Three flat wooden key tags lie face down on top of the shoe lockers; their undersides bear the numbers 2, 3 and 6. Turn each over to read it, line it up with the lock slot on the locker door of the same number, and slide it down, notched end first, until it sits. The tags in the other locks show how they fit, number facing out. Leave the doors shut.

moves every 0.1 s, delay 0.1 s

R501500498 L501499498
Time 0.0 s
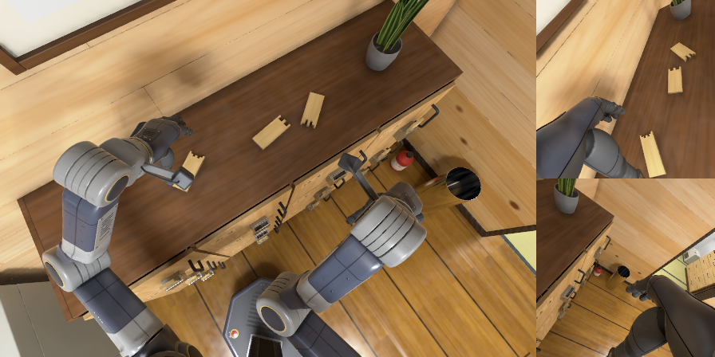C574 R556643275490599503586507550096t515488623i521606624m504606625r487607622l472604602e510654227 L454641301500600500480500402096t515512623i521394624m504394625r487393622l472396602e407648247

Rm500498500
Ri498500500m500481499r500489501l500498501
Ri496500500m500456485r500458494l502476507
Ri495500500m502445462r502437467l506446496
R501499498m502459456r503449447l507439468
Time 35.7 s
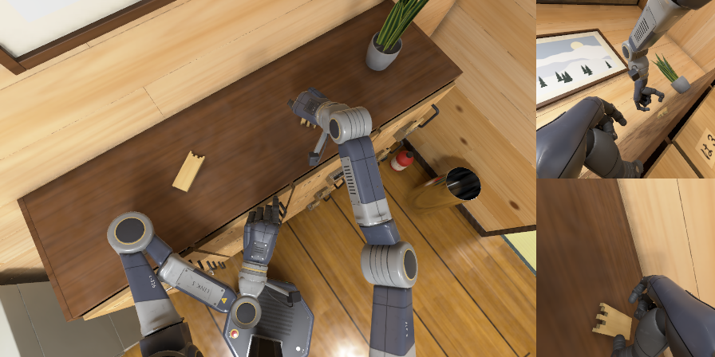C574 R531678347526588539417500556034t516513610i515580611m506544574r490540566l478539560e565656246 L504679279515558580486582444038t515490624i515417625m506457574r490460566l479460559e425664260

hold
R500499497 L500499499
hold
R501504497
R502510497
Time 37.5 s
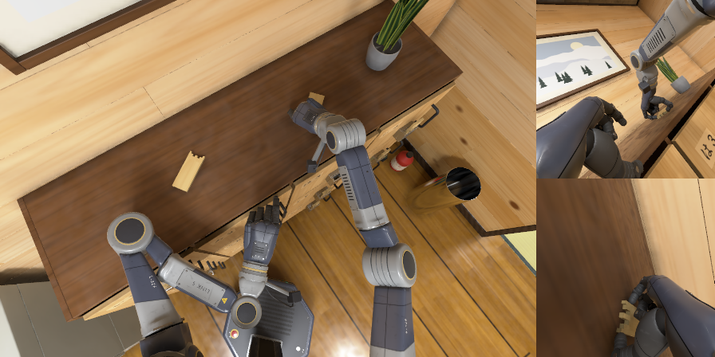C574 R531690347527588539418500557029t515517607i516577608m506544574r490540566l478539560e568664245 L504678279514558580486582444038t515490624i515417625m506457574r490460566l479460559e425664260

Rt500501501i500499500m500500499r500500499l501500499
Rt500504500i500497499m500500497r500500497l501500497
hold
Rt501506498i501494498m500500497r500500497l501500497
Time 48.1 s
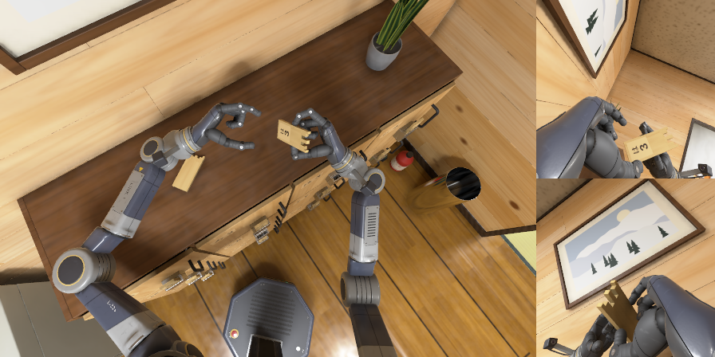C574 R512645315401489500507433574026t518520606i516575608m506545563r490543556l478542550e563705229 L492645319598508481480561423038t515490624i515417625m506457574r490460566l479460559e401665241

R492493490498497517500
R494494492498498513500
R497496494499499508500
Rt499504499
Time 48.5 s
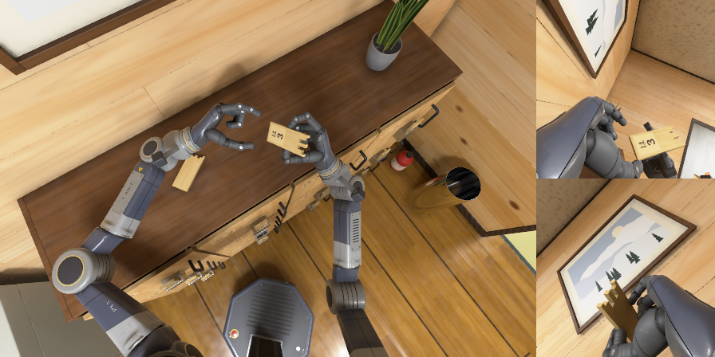C574 R509641312406467497519439577026t518520606i516575608m506545563r490543556l478542550e555710225 L492645319598508481480561423038t515490624i515417625m506457574r490460566l479460559e401665241

R502499498500500501500
hold
hold
R500499498
hold
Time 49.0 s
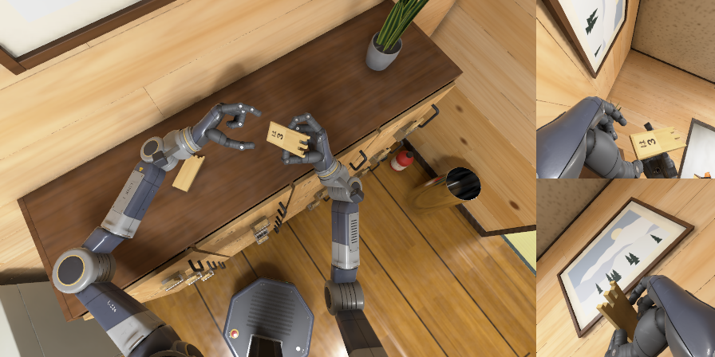C574 R509641312406466497520439577026t516520606i516575608m506545563r490543556l478542550e554710224 L492645319598508481480561423038t515490624i515417625m506457574r490460566l479460559e401665241

R500498498 L502498498
hold
hold
hold
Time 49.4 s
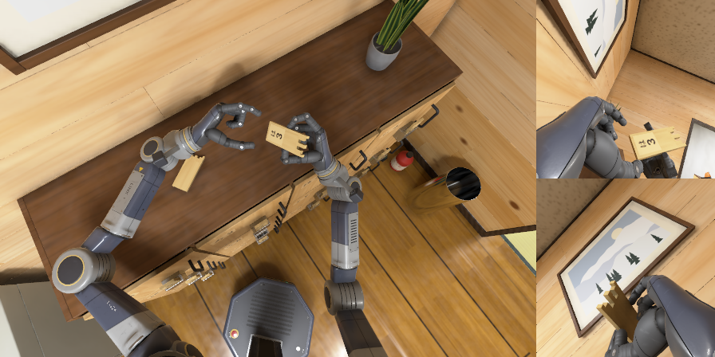C574 R509641312406466497520439577026t516520606i516575608m506545563r490543556l478542550e553710224 L492645319598508481480561423038t515490624i515417625m506457574r490460566l479460559e402665242

L505500496
L510500495500500499500
L516500495
R501500498 L519500495499500499500
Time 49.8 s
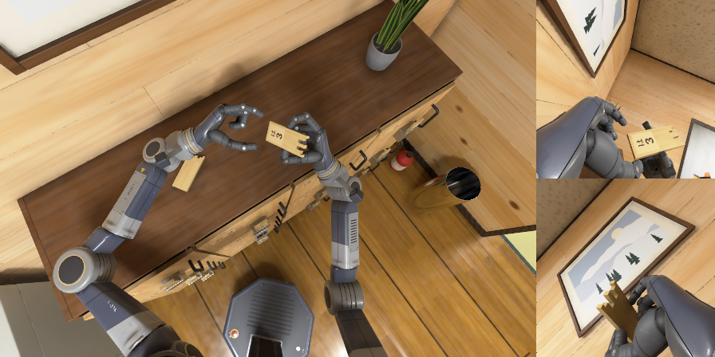C574 R509641312406466497520439577026t516520606i516575608m506545563r490543556l478542550e553710224 L494645318598507481480561423038t515490624i515417625m506457574r490460566l479460559e402666242

L518500494
L514500495
L510500496
L507500496
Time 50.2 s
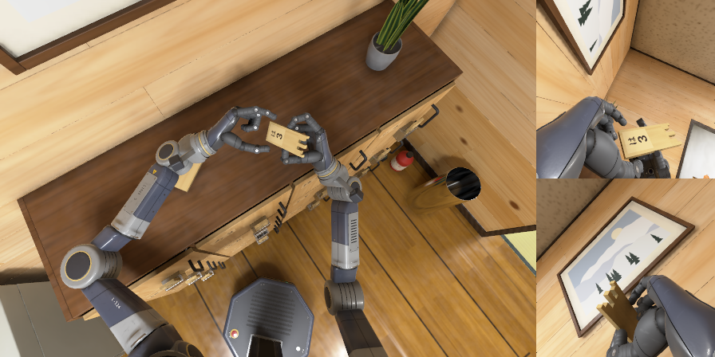C574 R509641312406466497520439577026t516520606i516575608m506545563r490543556l478542550e553710224 L501645317598506480481560423038t515490624i515417625m506457574r490460566l479460559e404667244

hold
hold
hold
L501499499500501500500t500495500i500505500
hold
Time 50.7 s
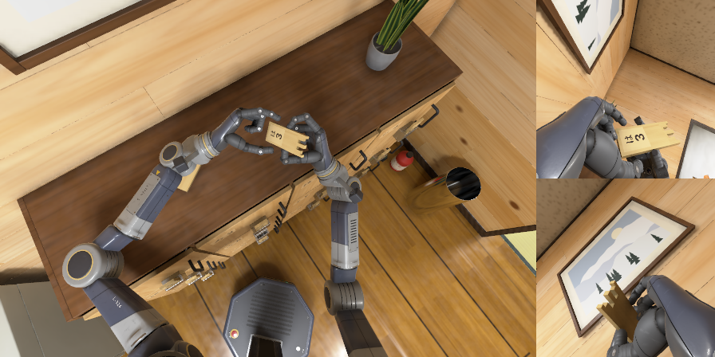C574 R509641312406466497520439577026t516520606i516575608m506545563r490543556l478542550e553710224 L503645316598506481481560423038t515490624i515417625m506457574r490460566l479460559e404668244

L501499498t500495500i500505500
Lt500496500i500505500
Ri501495498 Lt500496500i500505500
Li500505500
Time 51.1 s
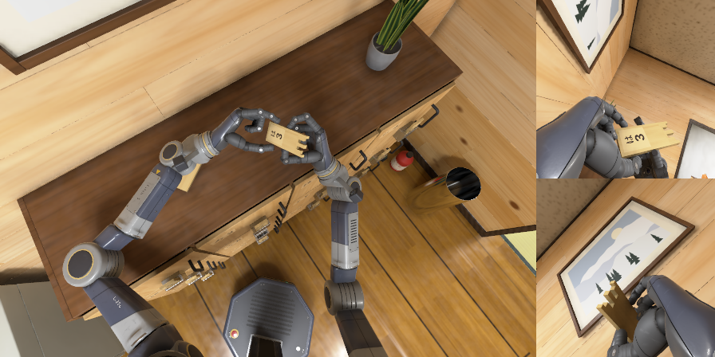C574 R509641312406466497520439577026t516519606i516575608m506545563r490543556l478542550e553710224 L503645316598506480480560423029t515484624i515424625m506457574r490460566l479460559e404667244

Lt500496500i500499500
Lt500501500i500501500
Lt501495499i501506499r500500499
Lt501491499i501513498m500500497r500500497l500500498
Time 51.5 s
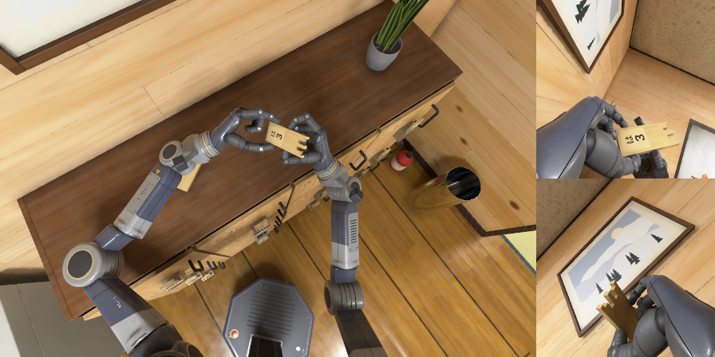C574 R509641312406466497520439577026t516519606i516575607m506545563r490543556l478542550e553710224 L503645316598506480480560423027t515482624i515424625m506457574r490460566l479460559e404667244

Lt501486498i501515497
Lm500500497r500500497l501500497
Lt501486497i502515497m500500497r500500497
Lm500500497l501499498
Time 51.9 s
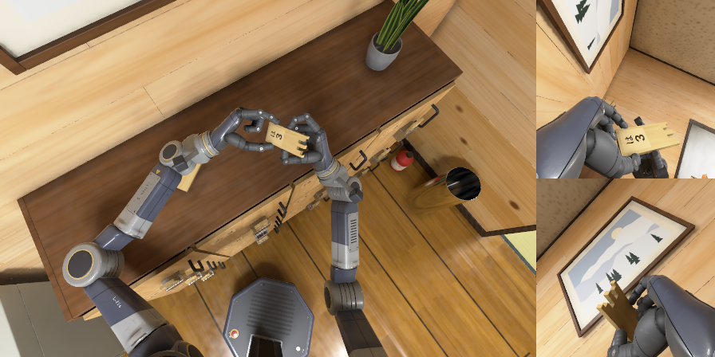C574 R509641312406466497520439577026t517519606i516575607m506545563r490543556l478542550e553710224 L503645316598506480480560423025t515481624i515426625m506456571r490460563l479460556e404667244

Lm500500497r500500497l500500498
Lt501486498m500500497l500500498
Lm500500497r500499497l500500498
Rt500502500i500498500
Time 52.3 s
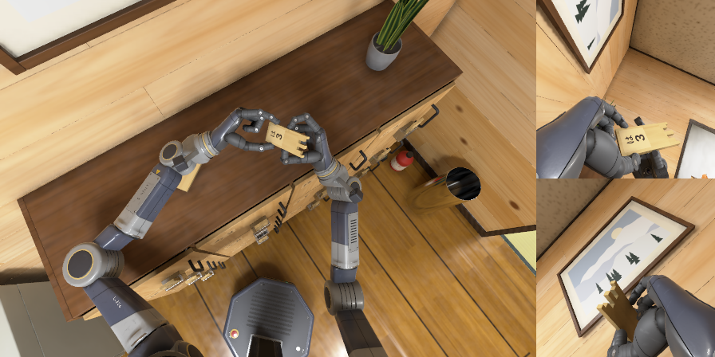C574 R509641312406466497520439577026t517519606i516575607m506545563r490543556l478542550e553710224 L503645316598506480480560423024t515481624i515426625m506456567r490460560l479460554e404667244

Rt499500500i500499500 Lm500500497r500499498l500499498
Rt499499500i500501500
Rt499497501i500503500 Lm500499498r500499498
Rt499496502i499504501
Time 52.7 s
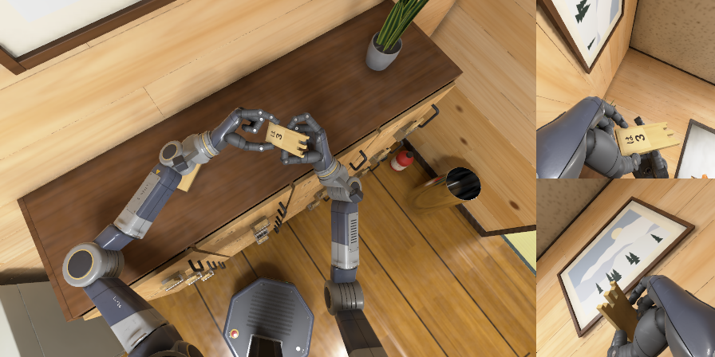C574 R509641312406466497520439577027t516518607i516576608m506545563r490543556l478542550e553710224 L503645316598506480480560423024t515481624i515426625m506456563r490459557l478459552e404667244

Rt499496503i499503502
Ri499502502m500499502r500499502l500499501
Rt500499501m500499506r500498504l500499503
R505500498i500501501m500498507r500497505l501498506 L497499499
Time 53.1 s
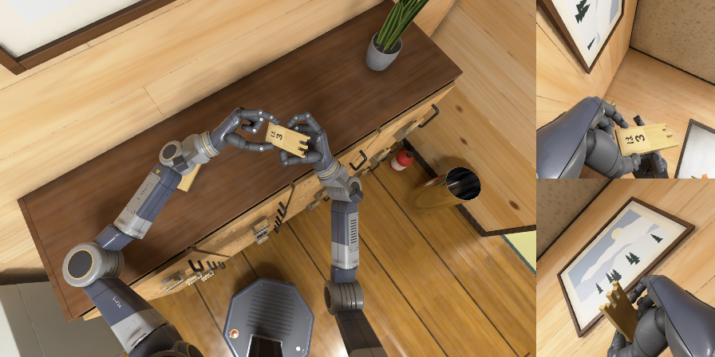C574 R509641312406466497520439577033t515514610i515580610m506544564r490542557l478541551e553710224 L503645316598506480480560423025t515481624i515426625m506455563r490458556l478459551e404667244

R513503498m500499507r500499506l500499504 L490498500
R524506497500501499500m500500505 L496500494502497503500
R536506496500503497500m500501504r500500504l500500502 L515505481505493508500
R545502493501506493500r500500502e527503497 L532508470508490512500
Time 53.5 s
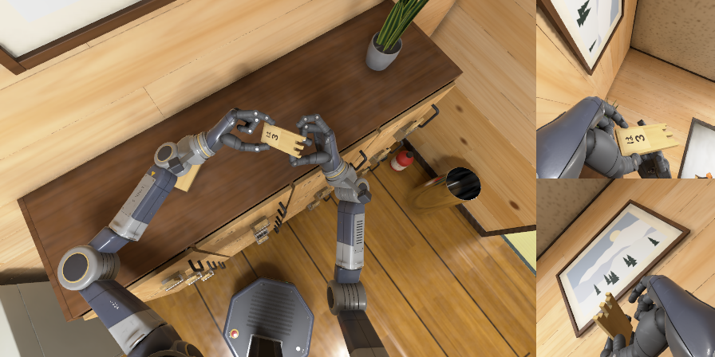C574 R516643312406467498520439577033t515514610i515580610m506543572r490541563l478540556e556711224 L501646315598510483481561423025t515481624i515426625m506455563r490458556l478459551e403667243

R548495491501509489500r500500502 L541509466508489514500
R548490489501511486500l501500502 L545509465508489514500
R546489490501512485500 L546509466508490514500
R544489491501512486500 L545510467508490513500
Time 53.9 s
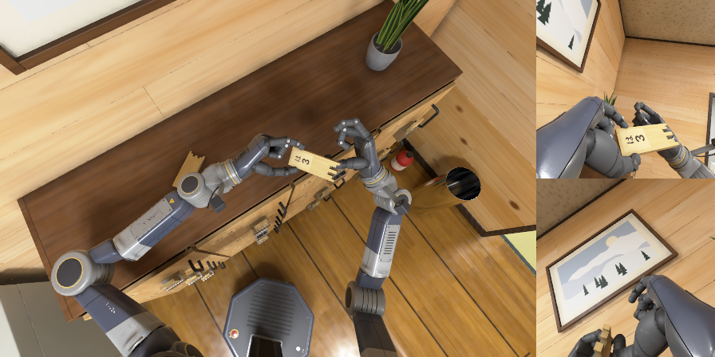C574 R536642309402484512520434573033t515514610i515580610m506544574r490541565l478540558e568712222 L519651302595531501480566428025t515481624i515426625m506455563r490458556l478459551e401665241

R543489490501512486500l500499501 L544511467508489513500
R544490490501512485500 L544510466508489513500e531479528
R544489490501512485500 L545510466508489514500e542471532
R544489489501512486500e530486497 L546510466508489514500e553470533
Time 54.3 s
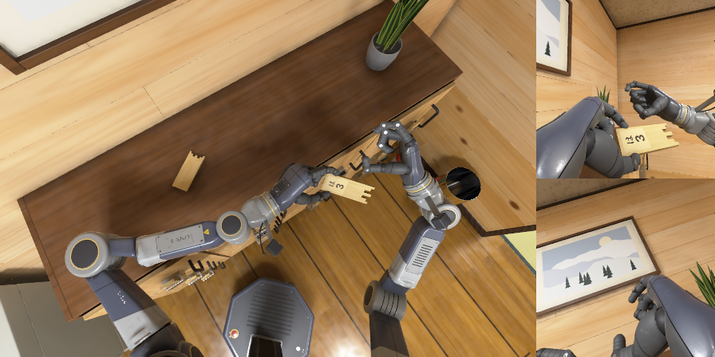C574 R556639307405505530518429568033t515514610i515580610m506544574r490541566l478539560e581710221 L539657289586548520477570432025t515481624i515426625m506455563r490458556l478459551e410660250

R544489489501512486500 L545511466508489513500e566472531
R543490490501512485500 L545511467508489513500e577472525
R541488490501512485500 L545510468508489514500e584475517
R538490490502511485500 L544511468508489514500e588479506
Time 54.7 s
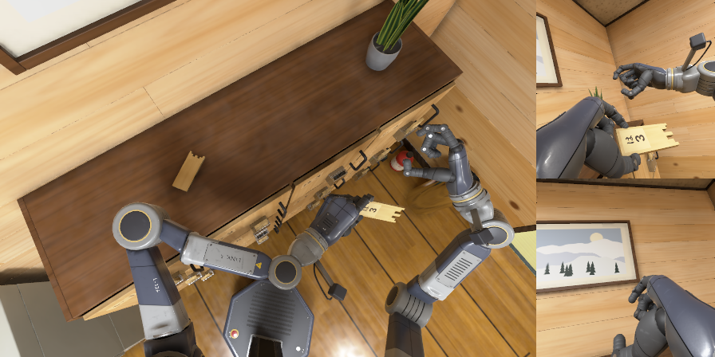C574 R576635304416525548514424564033t515514610i515580610m506544574r490541566l478539560e594704220 L559662276570560539473572437025t515481624i515426625m506455563r490458556l478459551e437647264

R533490490504510484500 L543511469508489514500e588485495
R528490489505508484500 L539512473508490514500e578491487
R522491489507506483500 L534513479507492515500e564495482
R517492490508504483500 L526514489506493517500e548497482
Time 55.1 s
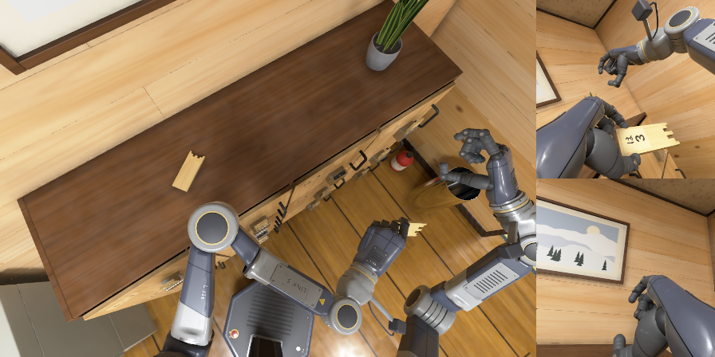C574 R591631301431539561503418557033t515514610i515580610m506544574r490541566l478539560e603697218 L577668265548568556466573440025t515481624i515426625m506455563r490458556l478459551e474640263

R511493491509503484500 L518515500505495518500e532498486
R507493491510502484500 L511516510503497518500e519500491
R503494491510500484500 L504517519501499518500e506499497
R502494491510499484500 L497518527500500518500e497498501
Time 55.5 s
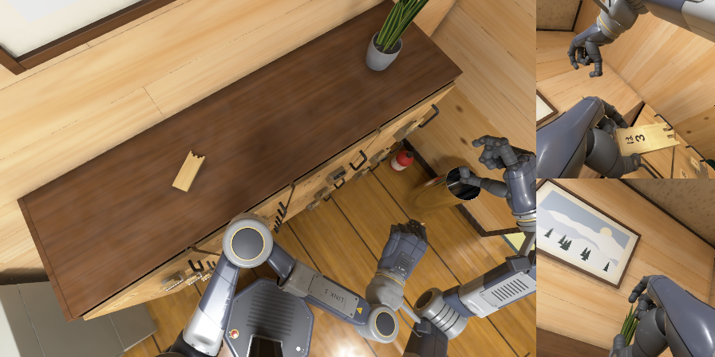C574 R598629297444545569484412544033t515514610i515580610m506544574r490541566l478539560e608693217 L584676267524575562451564441025t515481624i515426625m506455563r490458556l478459551e490639257

R499495491510498484500 L491517533499501518500
R497496491511497485500 L487517536499502518500
R495496490511496485500 L486517538498503518500
R493496490511495485500 L485517540497503518500e488500505
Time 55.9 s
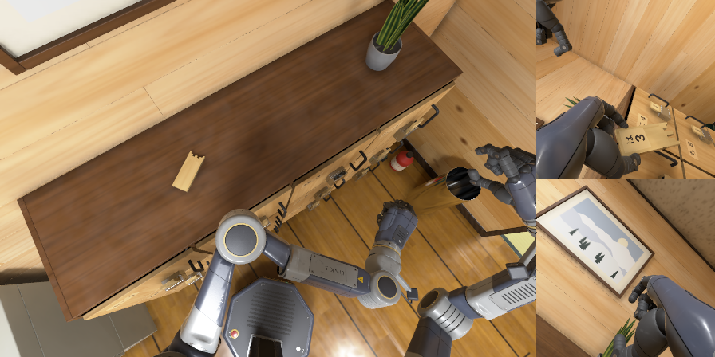C574 R598627294452545575462412529033t515514610i515580610m506544574r490541566l478539560e609691217 L580684282503579561434547441025t515481624i515426625m506455563r490458556l478459551e487639259

R492496491511495485500 L484517540498503518500e490500504
R492496491510495485500 L485517540498503518500e496504503
R492496491510495485500 L485518540498503518500e500506502
R493497491511495485500 L485518539498503518500
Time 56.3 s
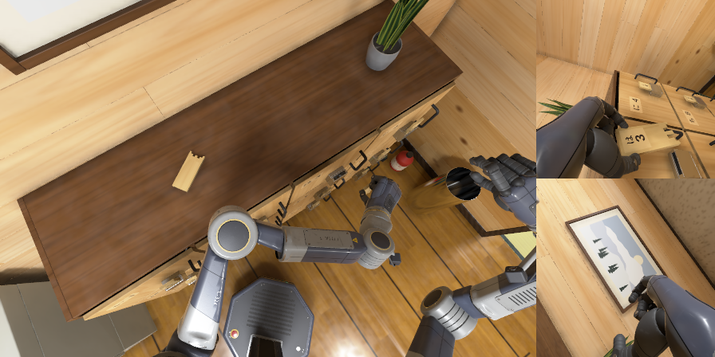C574 R596626291457543579441420511033t515514610i515580610m506544574r490541566l478539560e610689218 L572692301482580557421523443025t515481624i515426625m506455563r490458556l478459551e483639260

R492497491511495485500 L485519538498502518500
R492496491511495485500 L486521533499502514500
R492496491510495486500 L488524522499502508500
R492497492509496487500 L492520512500501503500
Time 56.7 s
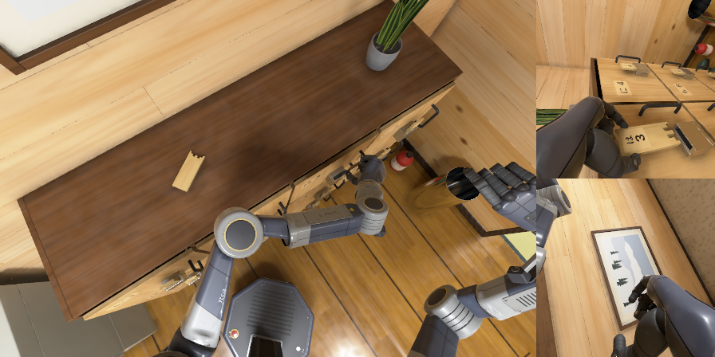C574 R594624287460538584424435493033t515514610i515580610m506544574r490541566l478539560e611686219 L566702316465576555416502445025t515481624i515426625m506455563r490458556l478459551e485644261

R493497493508497489500 L495513504
R495498494505497492500 L497506500
L498502498500500500500
R498499499
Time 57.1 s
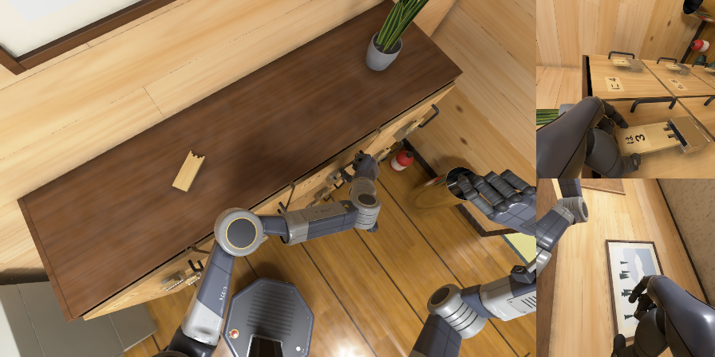C574 R592624285461535585416448483033t515514610i515580610m506544574r490541566l478539560e612683219 L564707319465575556416501445025t515481624i515426625m506455563r490458556l478459551e485648262

L499499499
hold
R498499499501500500500
hold
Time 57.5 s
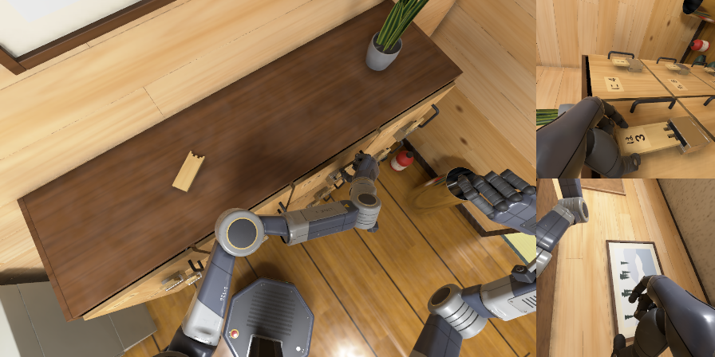C574 R592624285461535585417447483033t515514610i515580610m506544574r490541566l478539560e612683220 L565707319464575555416501445025t515481624i515426625m506455563r490458556l478459551e485649262

L497499499
L496499499
Le501497499
hold
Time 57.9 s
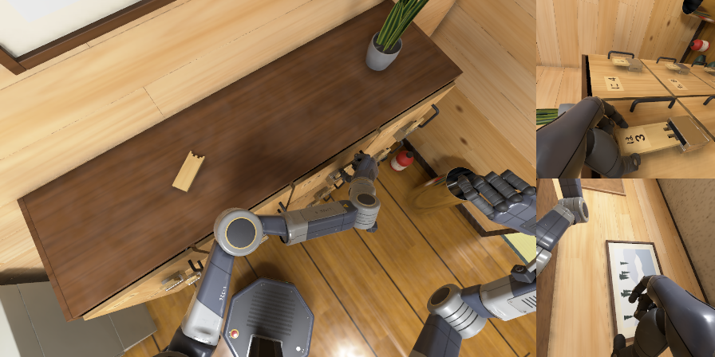C574 R592624285461534585417448483033t515514610i515580610m506544574r490541566l478539560e612683220 L564707319464575555416501445025t515481624i515426625m506455563r490458556l478459551e484649262

hold
L499500499
L499501499
L499502499
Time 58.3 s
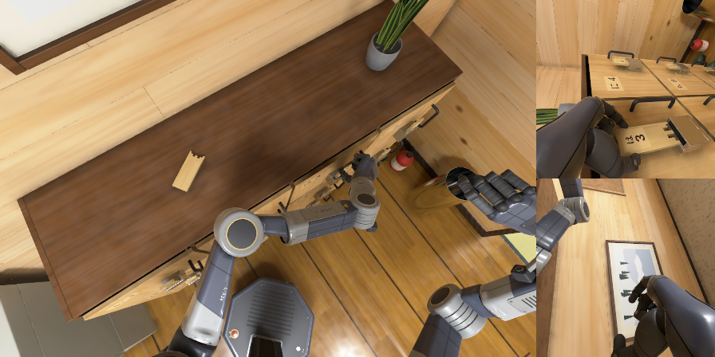C574 R592624285461534585417447483033t515514610i515580610m506544574r490541566l478539560e612683220 L564707319464575555416501445025t515481624i515426625m506455563r490458556l478459551e485648261

L498502499
hold
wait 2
L498500498
L498501498
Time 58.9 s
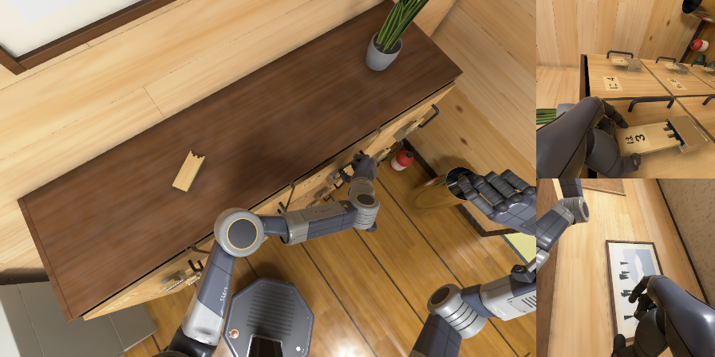C574 R592624285461534585417448483033t515514610i515580610m506544574r490541566l478539560e612683220 L564708319464575555416501445025t515481624i515426625m506455563r490458556l478459551e485648262

L498502499
hold
L498501499
L498502499
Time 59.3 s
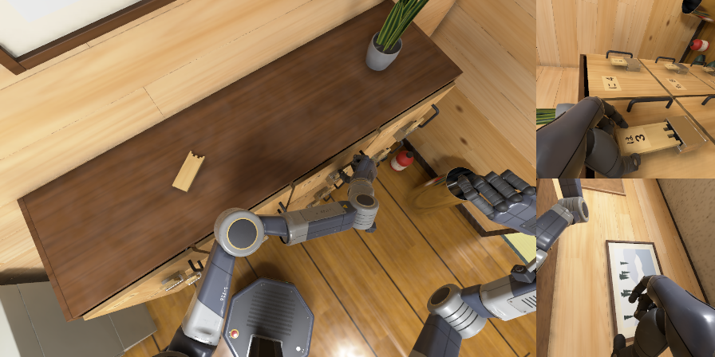C574 R592624285461534585417448483033t515514610i515580610m506544574r490541566l478539560e612683220 L564709319464575555416501445025t515481624i515426625m506455563r490458556l478459551e485649262

L498502499
L498502499
L498502499
L498502499
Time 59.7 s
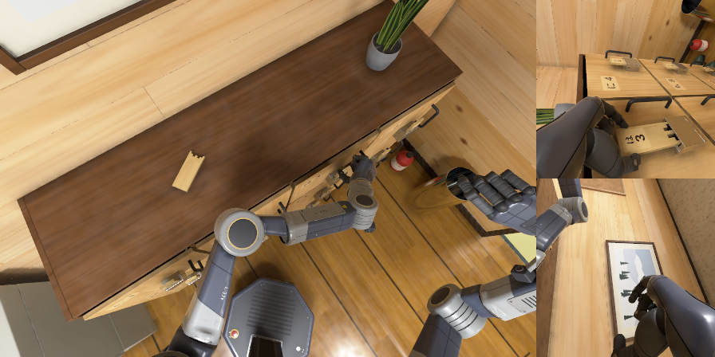C574 R592624285461534585417448483033t515514610i515580610m506544574r490541566l478539560e612683220 L564710319464575555416501445025t515481624i515426625m506455563r490458556l478459551e485649262

L499502499
L499502499
L498501499
L498500499
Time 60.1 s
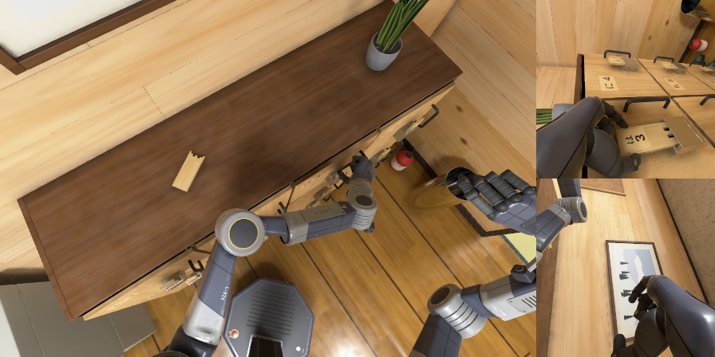C574 R592624285461534585417448483033t515514610i515580610m506544574r490541566l478539560e612683220 L564712319464575555416501445025t515481624i515426625m506455563r490458556l478459551e485650262

hold
hold
L499502499
L499506498
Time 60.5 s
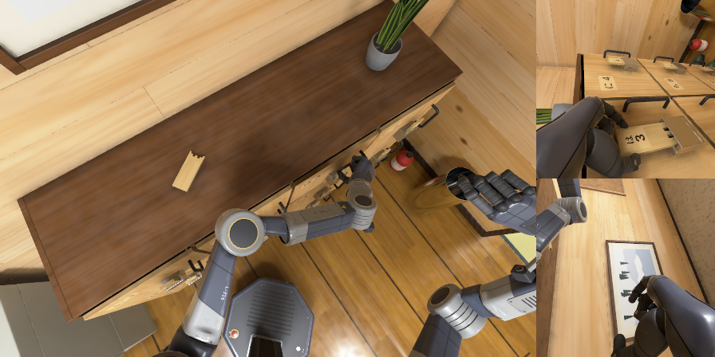C574 R592624285461534585417448483033t515514610i515580610m506544574r490541566l478539560e612683220 L564712319464575555416501445025t515481624i515426625m506455563r490458556l478459551e485650262

L499510498
L499513498501500501500
L499514499
L499513499
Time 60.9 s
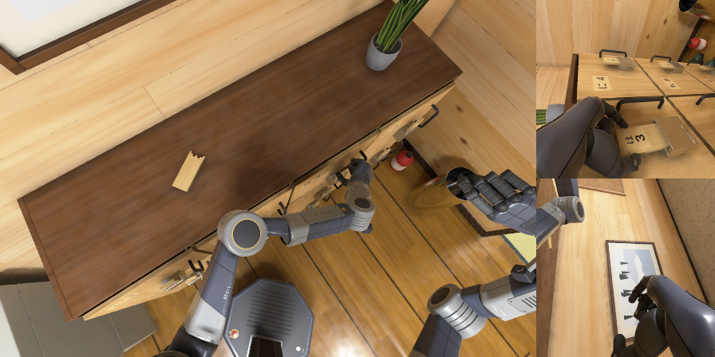C574 R592624285461534585417448483033t515514610i515580610m506544574r490541566l478539560e612683220 L564717319464575556416500445025t515481624i515426625m506455563r490458556l478459551e486653261

L498511498500499500500
L498508498
L498506499
L498504499e502502499
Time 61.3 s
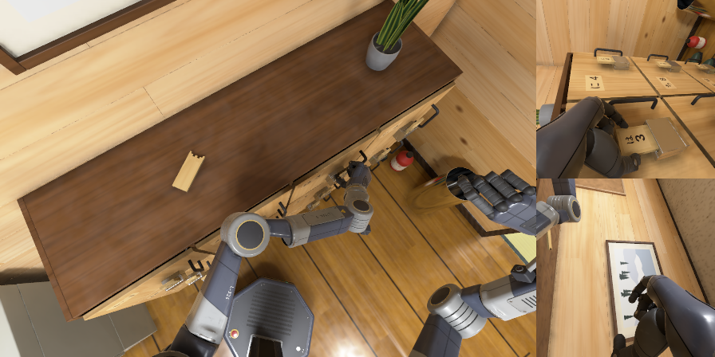C574 R592624285461534585417448483033t515514610i515580610m506544574r490541566l478539560e612683220 L564722318463574555417500445025t515481624i515426625m506455563r490458556l478459551e488656261

Le503498498
hold
L499501499
hold
